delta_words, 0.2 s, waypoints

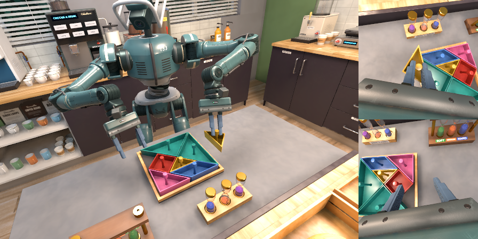R -194 425 488, 32 85 -42, -80 0 -60, 70. L 103 414 543, 1 84 -55, -100 0 -1, 15. Base. Camera 561, -4 54 84, 100 8 0

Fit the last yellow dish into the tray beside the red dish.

R left 47 up 8 near 21 cw 8 L left 53 up 2 away 1 tipaway 0 close 15 B500500500
